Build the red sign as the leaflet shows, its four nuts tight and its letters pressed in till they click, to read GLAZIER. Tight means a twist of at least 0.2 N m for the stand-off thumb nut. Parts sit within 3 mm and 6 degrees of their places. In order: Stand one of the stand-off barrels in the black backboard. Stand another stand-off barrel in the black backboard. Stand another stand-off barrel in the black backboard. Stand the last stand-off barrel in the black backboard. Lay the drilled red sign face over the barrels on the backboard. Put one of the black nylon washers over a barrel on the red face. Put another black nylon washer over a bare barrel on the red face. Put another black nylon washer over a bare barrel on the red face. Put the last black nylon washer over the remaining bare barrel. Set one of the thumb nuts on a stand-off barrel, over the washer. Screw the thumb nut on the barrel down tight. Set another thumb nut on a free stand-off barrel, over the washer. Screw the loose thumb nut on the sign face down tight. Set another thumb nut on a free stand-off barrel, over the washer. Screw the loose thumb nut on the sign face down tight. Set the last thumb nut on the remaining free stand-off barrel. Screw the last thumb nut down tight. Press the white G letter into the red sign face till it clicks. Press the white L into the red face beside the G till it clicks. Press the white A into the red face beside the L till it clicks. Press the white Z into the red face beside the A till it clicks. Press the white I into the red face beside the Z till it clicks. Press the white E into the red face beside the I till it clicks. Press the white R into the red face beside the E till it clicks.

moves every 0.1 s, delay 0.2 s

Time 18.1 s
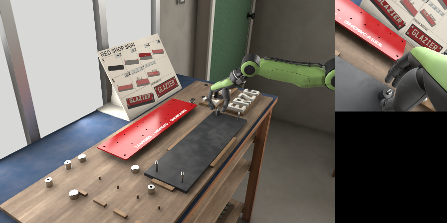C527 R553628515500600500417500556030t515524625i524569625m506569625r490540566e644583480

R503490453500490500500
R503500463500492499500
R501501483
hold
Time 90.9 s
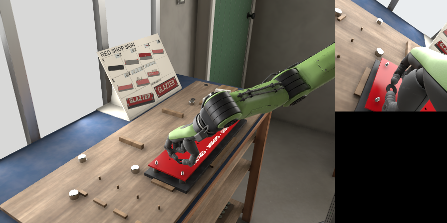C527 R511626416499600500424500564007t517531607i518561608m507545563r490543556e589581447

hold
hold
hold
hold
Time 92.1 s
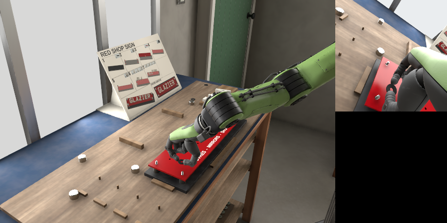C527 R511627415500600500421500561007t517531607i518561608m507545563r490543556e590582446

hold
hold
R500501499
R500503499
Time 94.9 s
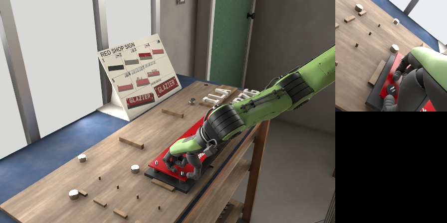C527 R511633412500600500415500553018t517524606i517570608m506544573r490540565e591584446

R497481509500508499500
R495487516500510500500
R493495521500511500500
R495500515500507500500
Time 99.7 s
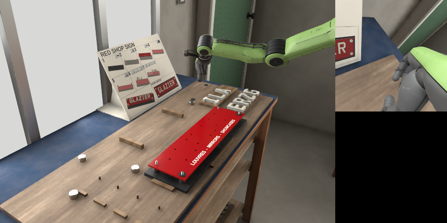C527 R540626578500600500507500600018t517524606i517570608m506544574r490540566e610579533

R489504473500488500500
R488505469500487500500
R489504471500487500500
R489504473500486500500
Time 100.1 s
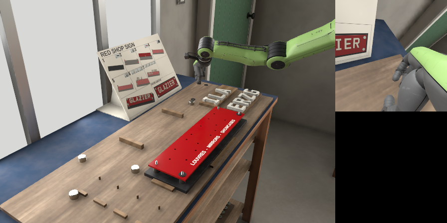C527 R537627571500600500496500600018t517524606i517570608m506544574r490540566e611582531

R489504476500487501500
R493502485500492500500
hold
hold
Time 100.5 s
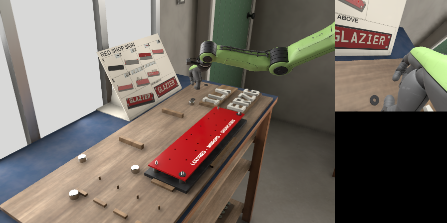C527 R532629560500600500477500597018t517524606i517570608m506544574r490540566e612586528

hold
R499517500500497501500
R499534500500494501500
R500535500500493500500
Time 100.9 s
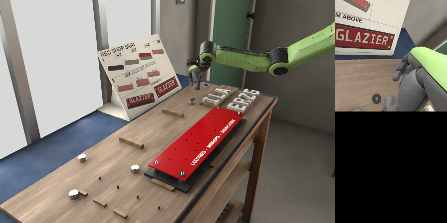C527 R532631560500600500474500597018t517524606i517570608m506544574r490540566e613588527

R500527500500494500500
R500517499500496500500
R501509499500498500500
hold
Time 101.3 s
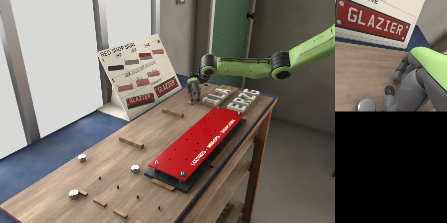C527 R532643560500600500466500594018t517524606i517570608m506544574r490540566e614590526

R501503500
R500503500500500500500
hold
Rt500504500i500497501
Rt501505500i501496501
hold
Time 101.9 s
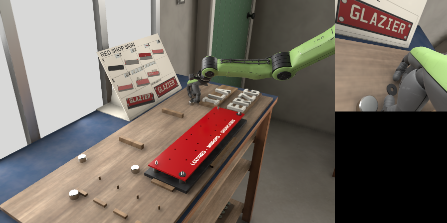C527 R532644560499600500465500594018t517524606i517570607m506544574r490540566e615591526

Ri500496501
Ri500496501
Rt500502501i500496501
Rt500502500i501496500
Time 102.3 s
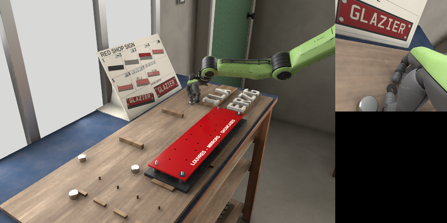C527 R532644560499600500465500594011t517528606i518566607m506544574r490540566e615591526

Rt500503500i501496500
Rt500503500i500496501
Rt500499500i499500500
Rt500502499i500498499m500500499r500500499
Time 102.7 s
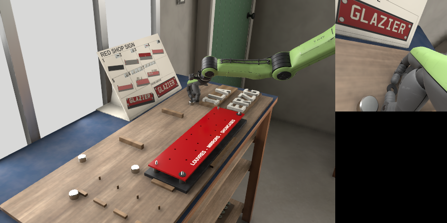C527 R532644560499600500465500594007t517531606i518561607m506544574r490540566e615591526

R501502500t501504498i501496498m500500497r500500497
R501499500500501499500t501506498i501495498
R501495500500502500500m500500497r500500497
R500492500500502500500t500506497i501493497m500500497r500500497
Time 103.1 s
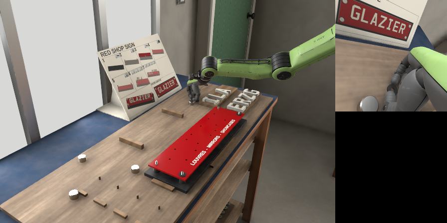C527 R532644560499600500465500594007t517531606i518561607m507544573r490540565e615591526

R501488500500503500500m500500497
R500475499500505500500m500500497r500500497
R498463498500506500500
R491465490500499500500m500500497r500501497
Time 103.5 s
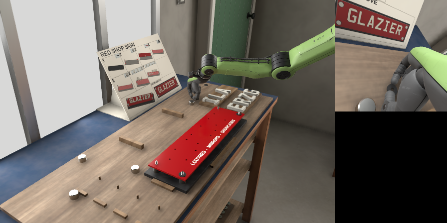C527 R532640560500600500469500595007t518531607i518561608m507544568r490541561e614589527

R485474482500490499500
R481486477500486499500m500500497r500501498
R479496476500484500500
R478500475500483500500m500501498r500501499
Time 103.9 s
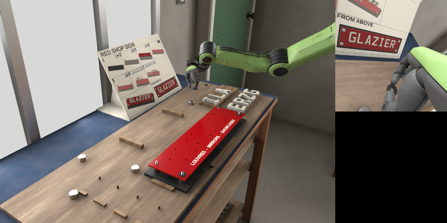C527 R527626554500600500463500593007t518531607i518561608m507544565r490541558e610587525

R479500476500484500500
R487500484500490501500
hold
hold
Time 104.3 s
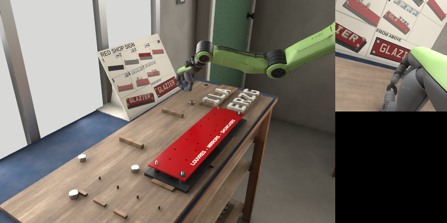C527 R519626545500600500444500583007t518531607i518561608m507545563r490542556e607587520

hold
R499500500 B500500503
B500500512
B500500526
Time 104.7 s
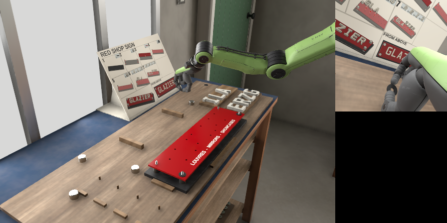C527 R518626544500600500441500581007t518531607i518561608m507545563r490543556e606587519

R500500498 B500500539
B500500550
B500500559
R500499499 B500500566
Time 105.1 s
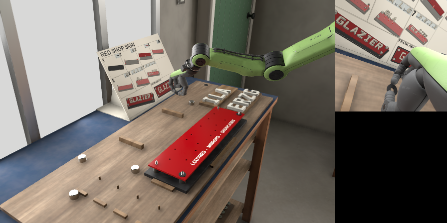C527 R509626528499600500434500575007t518531607i518561608m507545563r490543556e599587510

B500500572
B499500574
B499500574
B500500571
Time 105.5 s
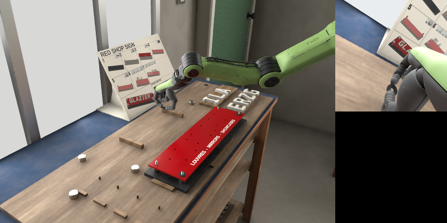C527 R496626488500600499420500560007t518531607i518561608m507545563r490543556e587587488

B500500566
B499500558
B499500550
B500500538
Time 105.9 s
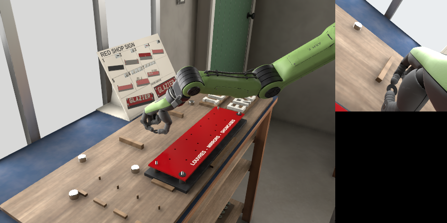C527 R492626446500600500409500542007t518531607i518561608m507545563r490543556e581587467

R500500501 B500500525
B500500512
R499500502
R500500501
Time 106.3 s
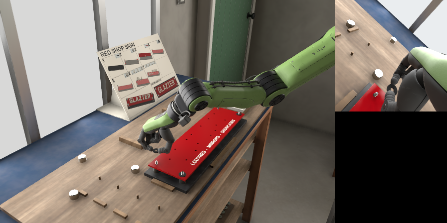C527 R493626426500600500405500532007t518531607i518561608m507545563r490543556e579587458

hold
hold
hold
R501507495500497500500
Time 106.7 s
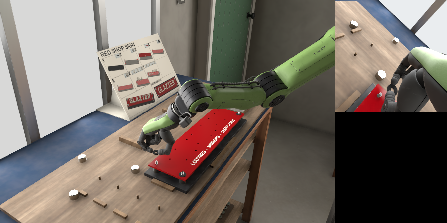C527 R493626426500600500405500532007t518531607i518561608m507545563r490543556e579587458

R502512491500494500500
R502509493
R500503497
hold
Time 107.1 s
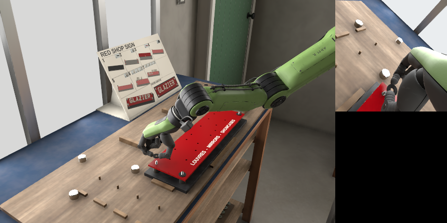C527 R493629424500600500404500528007t518531607i518561608m507545563r490543556e580588457

hold
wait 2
Rt498506497r500501499
R501499499
hold
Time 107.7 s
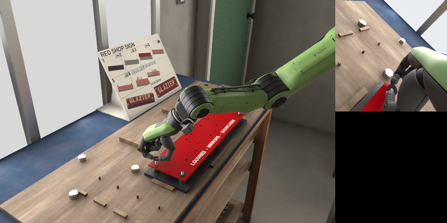C527 R493630424500600500404500527007t518531607i518561608m507545563r490543556e580588457

hold
hold
R500501500
R500503500500499500500
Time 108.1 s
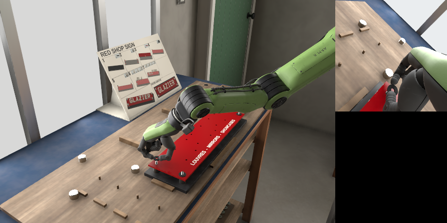C527 R493629423500600500404500527007t516531607i518561608m507545563r490543556e580589456

R500505500
R500505500500499500500t501506497
R500505499
R500505499500499500500
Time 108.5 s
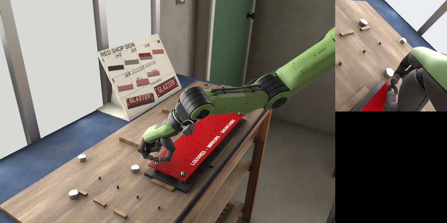C527 R493631423500600500404500526007t516531607i518561608m507545563r490543556e580589456

R500505500
R500505500
R500503500500499500500
R500501500
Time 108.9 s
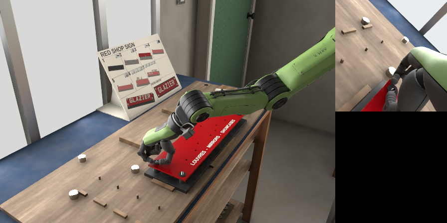C527 R493633423500600500403500525007t516531607i518561608m507545563r490543556e581589456

hold
hold
Rt501503498i501496498
Rt499500500i500499500
Rt500498500i500502500
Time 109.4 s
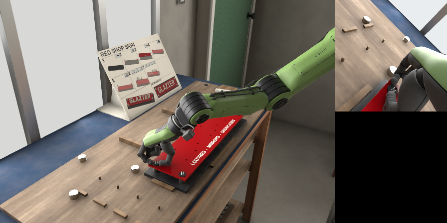C527 R493634423500600500403500525007t516531607i518561608m507545563r490543556e581589456

Rt500496501i500503500
Rt500495500i499505500m500500501
Rt500494501i499507500m500499505r500498504
Rt500496500m500498507r500499505
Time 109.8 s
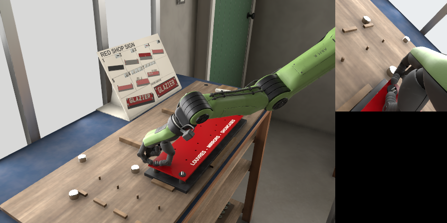C527 R493634423500600500403500525011t516529607i518563608m507545563r490543556e581589456

Rt501498499m500499507r500499505
Rm500500506r500499506
hold
R501495500500501500500m500500503r500499504
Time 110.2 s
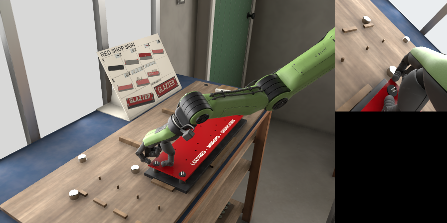C527 R493634423500600500403500525018t516524607i517570608m507543571r490542561e581589456

R501487500500502500500r500499502
R499483507500505500500
R498483518500510499500
R498487520500510499500
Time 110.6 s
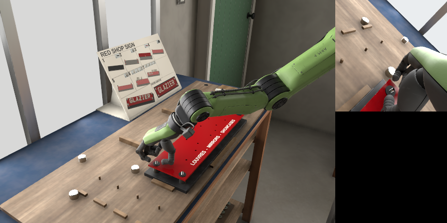C527 R493630424500600500404500527018t517524606i517570608m507543574r490540566e580588457

R499493511500505500500
hold
hold
hold
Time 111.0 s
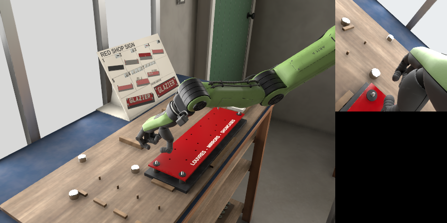C527 R492626430500600500407500537018t517524606i517570608m507543574r490540566e579587459

B501500496
B503500488
B505500478
B507500469
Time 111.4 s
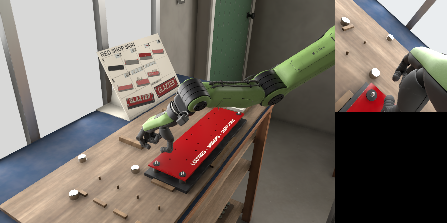C527 R492626431500600500407500538018t517524606i517570608m507543574r490540566e579587460

R500500501 B510500461
R500500501 B512500453
R499500500500500500500 B513499446
B514499439
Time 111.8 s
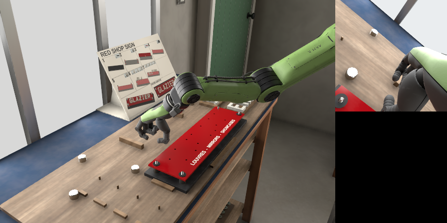C527 R489626448500600500412500547018t517524606i517570608m507543574r490540566e578587470

R500500501 B515499435
B517499430
B518499426
R500500500 B519499422
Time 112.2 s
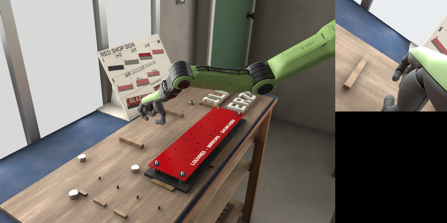C527 R488626478500600500421500561018t517524606i517570608m507543574r490540566e579587483

B519498420
R501500501 B520498418
B520498419
B519498421
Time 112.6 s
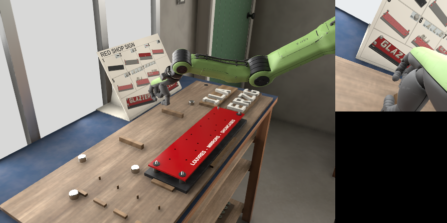C527 R497626524500600500440500580018t517524606i517570608m507543574r490540566e587587507

B519498422
B518498425
B517499430
B516499435
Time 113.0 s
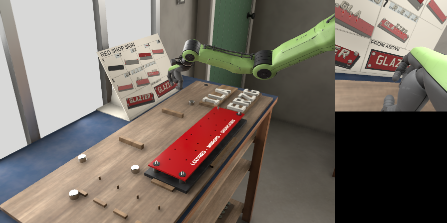C527 R513626558501600500458500591018t517524606i517570608m507543574r490540566e596587520

R500499499 B515499439
B513499445
B512499452
B510499460
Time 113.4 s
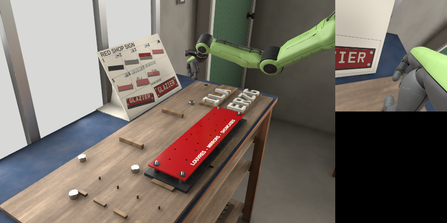C527 R537626590500600500480500598018t517524606i517570608m507543574r490540566e611587535

B508499468
R500499499 B505499477
R500499499 B503499485
R499499498
